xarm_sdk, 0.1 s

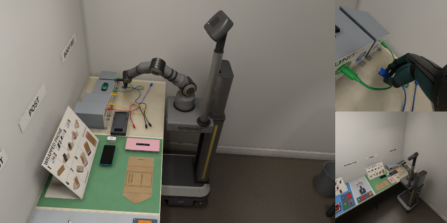R 488 -227 61, 10 -7 -99, -2 -100 7, 10, tips 12 27 104, 20 51 106, 5 48 104. Base. Camera 264 1514 1314, -5 -76 -65, -100 0 8
arm.set_servo_cartesian([487.6, -227.3, 60.8, 176.1, -6.1, -0.5])
arm.set_gripper_position(109)
arm.move_thumb(11.9, 26.6, 103.9)
arm.move_index(20.3, 50.8, 105.6)
arm.move_middle(5.3, 48.3, 104.4)
base.move(0.0, 0.0, 0.0)

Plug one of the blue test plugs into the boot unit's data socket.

arm.set_servo_cartesian([488.9, -227.2, 60.6, 176.1, -6.0, -0.6])
arm.set_gripper_position(0)
arm.move_thumb(13.9, 33.8, 101.5)
arm.move_index(18.9, 44.2, 103.5)
arm.move_middle(5.2, 46.6, 103.2)
